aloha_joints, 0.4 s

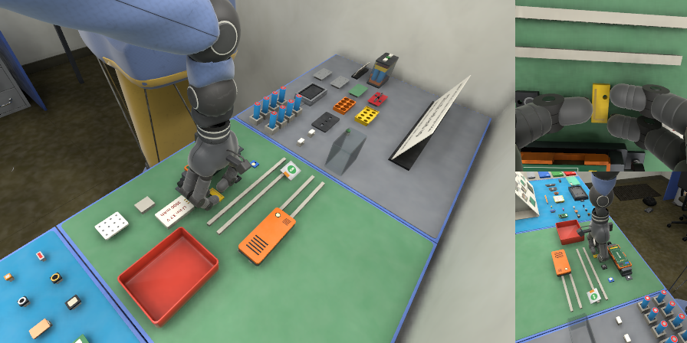R joints 117 40 -125 131 -66 4 -104, 578 -212 809, 1 -3 -100, 16 -99 3, 13, tips 0 -19 159, 15 17 161, -15 17 161. Torso joints 558. Camera 908 -416 1325, -47 47 -75, 64 76 8
[2.043, 0.706, -2.178, 2.284, -1.158, 0.074, -1.812, 0.09, 0.000, -0.019, 0.159, 0.015, 0.017, 0.161, -0.015, 0.017, 0.161, 0.558]

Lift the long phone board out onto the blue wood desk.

[2.049, 0.708, -2.175, 2.285, -1.161, 0.080, -1.811, 0.29, 0.000, -0.034, 0.160, 0.015, 0.033, 0.160, -0.015, 0.033, 0.160, 0.558]
